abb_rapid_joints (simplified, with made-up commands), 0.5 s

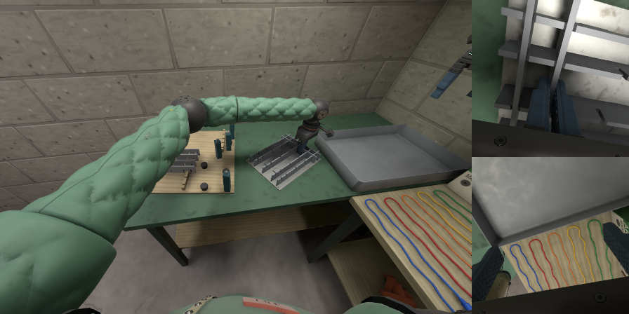R joints -3 109 10 97 109 -93 9, 624 -714 350, 0 0 -100, 0 -100 0, 110. L joints 86 -7 -95 72 88 -85 -65, 729 -347 38, -2 3 -100, -58 82 3, 5. Torso joints 598. Base. Head -2 43. Camera 144 -11 561, 72 -2 -69, -3 -100 -1
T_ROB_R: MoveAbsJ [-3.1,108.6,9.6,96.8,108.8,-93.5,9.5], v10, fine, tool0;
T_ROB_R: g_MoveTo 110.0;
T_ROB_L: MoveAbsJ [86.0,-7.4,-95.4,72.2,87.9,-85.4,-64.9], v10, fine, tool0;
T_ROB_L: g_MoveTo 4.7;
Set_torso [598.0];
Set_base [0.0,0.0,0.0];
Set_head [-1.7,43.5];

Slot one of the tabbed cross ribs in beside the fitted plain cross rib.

T_ROB_R: MoveAbsJ [-3.2,108.6,9.7,96.7,108.8,-93.4,9.5], v10, fine, tool0;
T_ROB_L: MoveAbsJ [85.8,-6.8,-95.3,73.2,86.9,-84.0,-64.4], v10, fine, tool0;
T_ROB_L: g_MoveTo 0.0;
